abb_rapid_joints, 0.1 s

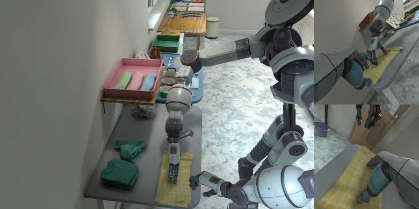R joints 88 7 -115 85 79 -24 -8, 529 261 760, 0 2 -100, 0 100 2, 110, tips 21 -7 153, 30 123 155, 6 123 154. L joints 90 102 -127 120 49 13 13, 389 446 864, 30 -22 -93, -80 46 -37, 35, tips 21 -30 153, 29 -85 155, 6 -86 154. Torso joints 536. Base. Camera 456 1285 1892, 13 -82 -56, -99 -15 -1
T_ROB_R: MoveAbsJ [87.5,7.3,-115.5,85.1,79.3,-24.4,-8.4], vmax, fine, tool0;
T_ROB_R: g_MoveTo 109.8;
T_ROB_R: Set_thumb [21.3,-7.1,153.0];
T_ROB_R: Set_index [30.0,123.0,154.7];
T_ROB_R: Set_middle [5.7,123.3,154.4];
T_ROB_L: MoveAbsJ [90.3,102.1,-127.0,120.0,48.7,13.2,13.3], vmax, fine, tool0;
T_ROB_L: g_MoveTo 35.4;
T_ROB_L: Set_thumb [21.4,-30.0,153.0];
T_ROB_L: Set_index [29.5,-85.5,154.6];
T_ROB_L: Set_middle [5.7,-86.2,154.2];
Set_torso [535.6];
Set_base [0.0,0.0,0.0];

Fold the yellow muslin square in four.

T_ROB_R: MoveAbsJ [86.5,9.2,-114.5,88.0,67.2,-25.5,5.7], vmax, fine, tool0;
T_ROB_R: Set_thumb [21.3,-7.2,153.0];
T_ROB_R: Set_index [30.0,122.7,154.7];
T_ROB_R: Set_middle [5.7,123.4,154.4];
T_ROB_L: MoveAbsJ [90.4,102.1,-127.1,120.1,48.8,13.1,13.1], vmax, fine, tool0;
T_ROB_L: g_MoveTo 35.6;
T_ROB_L: Set_thumb [21.3,-30.0,152.9];
Set_base [0.2,0.0,0.0];
